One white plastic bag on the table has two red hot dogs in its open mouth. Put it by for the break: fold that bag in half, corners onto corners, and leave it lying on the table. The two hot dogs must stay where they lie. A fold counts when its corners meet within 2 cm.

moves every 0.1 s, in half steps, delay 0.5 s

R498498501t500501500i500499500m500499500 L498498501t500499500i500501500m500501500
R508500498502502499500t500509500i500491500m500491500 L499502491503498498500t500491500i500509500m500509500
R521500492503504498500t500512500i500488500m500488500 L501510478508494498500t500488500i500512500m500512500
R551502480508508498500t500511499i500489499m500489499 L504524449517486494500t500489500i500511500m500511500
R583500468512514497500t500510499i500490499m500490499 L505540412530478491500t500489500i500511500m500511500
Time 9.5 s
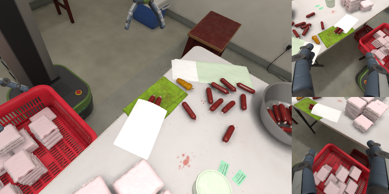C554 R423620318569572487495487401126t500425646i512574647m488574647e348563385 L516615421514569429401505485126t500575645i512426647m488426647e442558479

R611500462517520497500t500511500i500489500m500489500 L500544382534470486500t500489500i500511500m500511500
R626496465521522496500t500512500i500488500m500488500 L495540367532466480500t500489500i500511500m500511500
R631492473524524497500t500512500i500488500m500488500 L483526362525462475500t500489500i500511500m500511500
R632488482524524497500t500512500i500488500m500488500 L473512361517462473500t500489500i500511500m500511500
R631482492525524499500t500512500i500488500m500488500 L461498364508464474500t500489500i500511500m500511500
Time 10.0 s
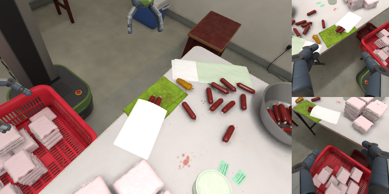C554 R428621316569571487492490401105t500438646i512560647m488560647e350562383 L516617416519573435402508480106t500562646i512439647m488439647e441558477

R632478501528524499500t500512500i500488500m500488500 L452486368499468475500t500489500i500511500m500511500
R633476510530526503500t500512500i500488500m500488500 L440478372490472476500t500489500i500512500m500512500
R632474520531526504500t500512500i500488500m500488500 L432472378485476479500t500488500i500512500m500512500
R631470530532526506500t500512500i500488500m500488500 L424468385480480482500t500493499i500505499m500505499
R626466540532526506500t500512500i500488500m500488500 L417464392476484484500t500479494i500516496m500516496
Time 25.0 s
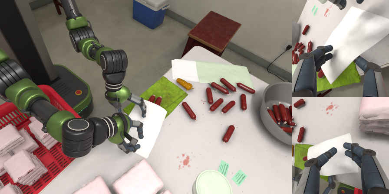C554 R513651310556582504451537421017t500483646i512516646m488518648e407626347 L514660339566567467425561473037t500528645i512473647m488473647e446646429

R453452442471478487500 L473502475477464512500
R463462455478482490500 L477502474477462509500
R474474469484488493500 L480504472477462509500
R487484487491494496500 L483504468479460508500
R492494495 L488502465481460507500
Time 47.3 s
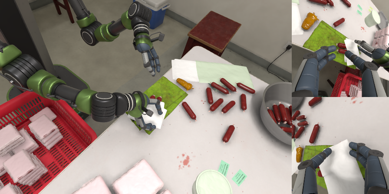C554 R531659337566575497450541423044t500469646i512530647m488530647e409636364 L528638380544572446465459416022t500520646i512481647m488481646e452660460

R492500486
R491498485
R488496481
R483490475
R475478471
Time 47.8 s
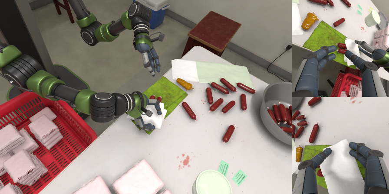C554 R531659336566575497450541423044t500469646i512530647m488530647e409637363 L528638380544572446465459416022t500520646i512481647m488481646e452660460

R469464469
R467450473
R466442479497498499500
R463440483496494498500
R464444487495492496500
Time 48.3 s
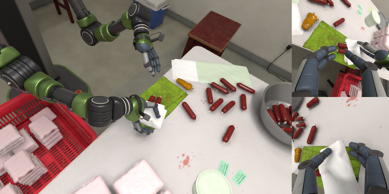C554 R529659332566575497450541423044t500469646i512530647m488530647e408636362 L528638380544572446465459416022t500520646i512481647m488481646e452660460

R470454490496494498500
R477468493496496498500
hold
R493492500
hold
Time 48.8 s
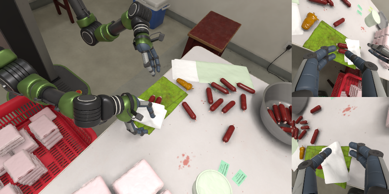C554 R522648327566575497452540422044t500469646i512530647m488530647e405637359 L528638380544572446465459416022t500520646i512481647m488481646e452660460

R498498501
hold
hold
R494504506503500501500
R486512511504500500500
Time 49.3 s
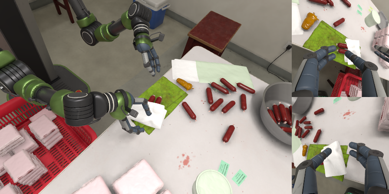C554 R518643325568574497454539420044t500469646i512530647m488530647e404638357 L528638380544572446465459416022t500520646i512481647m488481646e452660460

R474526523509502499500
R465540531512502497500
R465550538515502498500
R469556540514502496500
R477560542
R484558543
R495542538
R503520531
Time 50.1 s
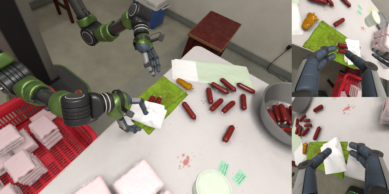C554 R515647328568574500454543422044t500469646i512530647m488530647e401642359 L528638380544572446465459416022t500520646i512481647m488481646e452660460

R506502525
R506494522
R507492519
R505494516
R504494510
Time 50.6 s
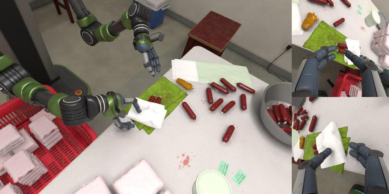C554 R510659337569572504454548425044t500469646i512530647m488530647e393652366 L528638380544572446465459416022t500520646i512481647m488481646e452660460

hold
hold
R498498501
hold
hold
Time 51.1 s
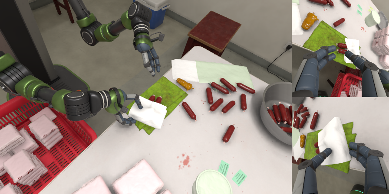C554 R512659342569572504454548425044t500469646i512530647m488530647e394652368 L528638380544572446465459416022t500520646i512481647m488481646e452660460

hold
hold
hold
R496500498
R494500494
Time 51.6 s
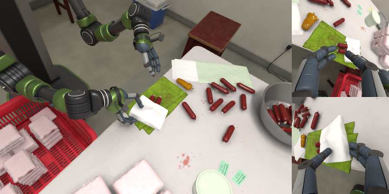C554 R513659342569572504454548425044t500469646i512530647m488530647e394652368 L528638380544572446465459416022t500520646i512481647m488481646e452660460

R494500490
R493500488
R492500486
R491498485
R491494477
R492486472
R494472464
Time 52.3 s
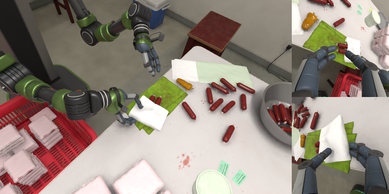C554 R512659342569572504454548425044t500469646i512530647m488530647e394652368 L528638380544572446465459416022t500520646i512481647m488481646e452660460

R498458459
R504446457498500501500
R511438460494498499500
R513434464488496500500
R512436467485494498500
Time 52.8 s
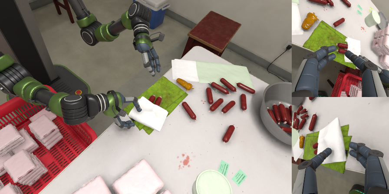C554 R511659337569572504454548425044t500469646i512530647m488530647e393651366 L528638380544572446465459416022t500520646i512481647m488481646e452660460

R509450473486494499500
R507466481489496497500
R504480491
R500492496497500499500
R497496499
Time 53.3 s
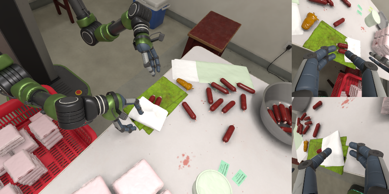C554 R512648329569572503455546424044t500469646i512530647m488530647e398645359 L528638380544572446465459416022t500520646i512481647m488481646e452660460

hold
hold
R506504501
R515510502501502502500
R534520502502504503500
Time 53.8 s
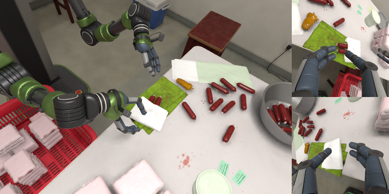C554 R514641324570572499457541419044t500469646i512530647m488530647e401640356 L528638380544572446465459416022t500520646i512481647m488481646e452660460

R549530503503506505500
R556538503503508505500
R557544505503508505500
R553548510502506503500
R547552511502506503500
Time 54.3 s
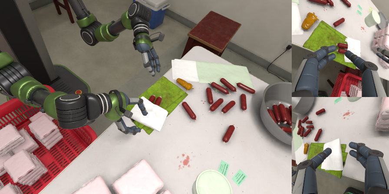C554 R515642324569572499456541420044t500469646i512530647m488530647e402640356 L528638380544572446465459416022t500520646i512481647m488481646e452660460

R540556515
R535554518
R525540522
R516518523
R507504524
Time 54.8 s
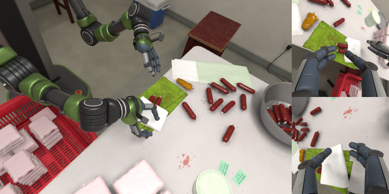C554 R528651325566575498451541423044t500469646i512530647m488530647e408633357 L528638380544572446465459416022t500520646i512481647m488481646e452660460

R505496520
R503494517
R503492512
R501494509
hold
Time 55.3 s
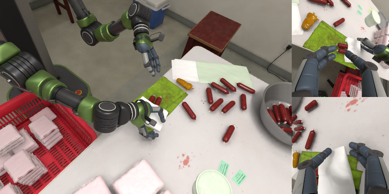C554 R534660329565576497450541424044t500469646i512530647m488530647e412629359 L528638380544572446465459416022t500520646i512481647m488481646e452660460

hold
hold
hold
R504498500
R512498497
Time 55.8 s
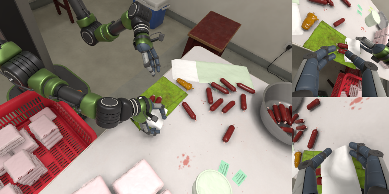C554 R535660332565576497450541424044t500469646i512530647m488530647e413629361 L528638380544572446465459416022t500520646i512481647m488481646e452660460

R518496498
R517496501
hold
hold
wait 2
R496498498
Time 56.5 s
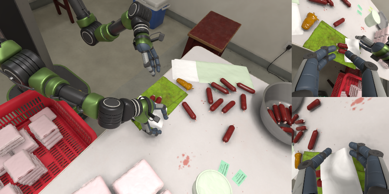C554 R537660332566576497450541424044t500469646i512530647m488530647e415626360 L528638380544572446465459416022t500520646i512481647m488481646e452660460

R495500496
R496500493
R493500493
R493498488
R489498486
R486494481
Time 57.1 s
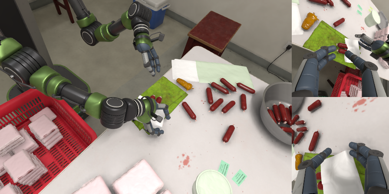C554 R539660332566575497450541424044t500469646i512530647m488530647e416624360 L528638380544572446465459416022t500520646i512481647m488481646e452660460

R479488478
R468476475
R456464478
R448452485
R444448492
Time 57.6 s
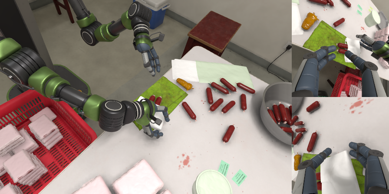C554 R538660330565576497450541424044t500469646i512530647m488530647e416623359 L528638380544572446465459416022t500520646i512481647m488481646e452660460

R443446495498496497500
R442448498497492495500
R442450498496490493500
R444456497496492493500
R456464497497494495500
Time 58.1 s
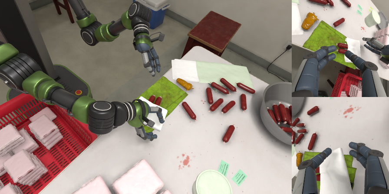C554 R530654325566575497450541424044t500469646i512530647m488530647e411629357 L528638380544572446465459416022t500520646i512481647m488481646e452660460

R468476498498494497500
R483484499
hold
hold
hold
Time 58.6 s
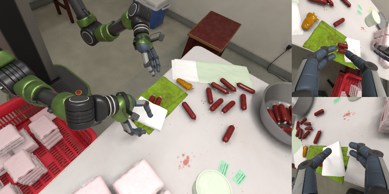C554 R518643324569573498455541420044t500469646i512530647m488530647e404637356 L528638380544572446465459416022t500520646i512481647m488481646e452660460

L504498491501502502500
L513498476501504506500
L528498450501506513500
L542498427503508520500
L550500413504510521500
L551504408505512523500
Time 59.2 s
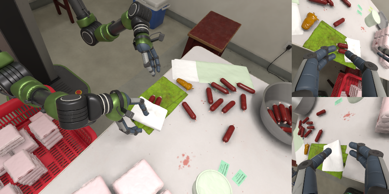C554 R516641324569572499457541419044t500469646i512530647m488530647e403638356 L528638380544572446465459416022t500520646i512481647m488481646e452660460

L549514409505512523500
L549520409502510522500
L548532410501510521500
L545544413501508516500
L538560420502506511500
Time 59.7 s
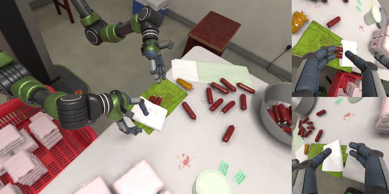C554 R516641324569572499457540419044t500469646i512530647m488530647e403638356 L534639369534577446465457417022t500520646i512481647m488481646e461652452

L530572434
L516570457
L504560479
R497498502 L492538498
L483518510
